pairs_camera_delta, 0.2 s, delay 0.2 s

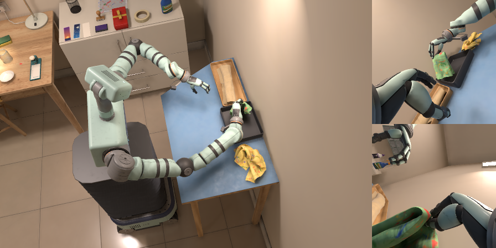R 280 -110 1750, 43 -43 79, -18 -90 -39, 0, tips 12 29 106, 17 43 106, 3 41 106. L 86 -176 1844, 41 55 73, -88 2 48, 58, tips 13 -4 104, 18 -74 105, 3 -74 105. Base. Camera 1616, -9 -52 -85

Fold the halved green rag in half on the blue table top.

R: position x=-7 y=-36 z=-16 rotation rx=+8.4 ry=-1.6 rz=+0.1 thumb thumb_x=+1 thumb_y=+15 thumb_z=-5 index index_x=-1 index_y=-9 index_z=-3 middle middle_x=+1 middle_y=-5 middle_z=-2 | L: position x=+0 y=+0 z=+0 grip=-1 thumb thumb_x=-1 thumb_y=+0 thumb_z=+0 index index_x=+0 index_y=+0 index_z=+0 middle middle_x=+0 middle_y=+0 middle_z=+0 | base forward=+0 left=+0 turn_left=+0.0
